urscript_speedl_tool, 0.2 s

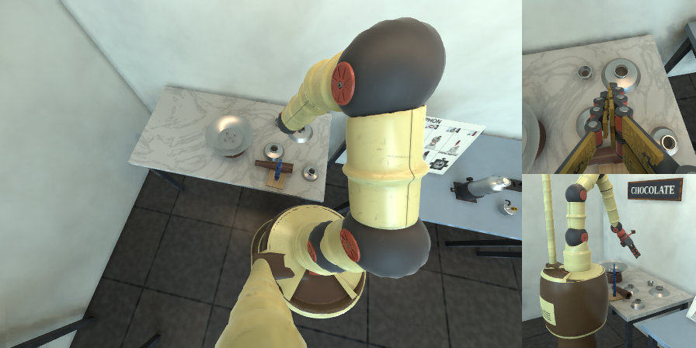R 151 750 551, 20 79 58, 94 0 -33, 0. Camera 1068, 0 93 36, 100 0 0

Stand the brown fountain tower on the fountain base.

speedl(in_tool([-0.026, -0.015, 0.006, -0.02, -0.06, 0.07]), a=5)
rq_move(255)
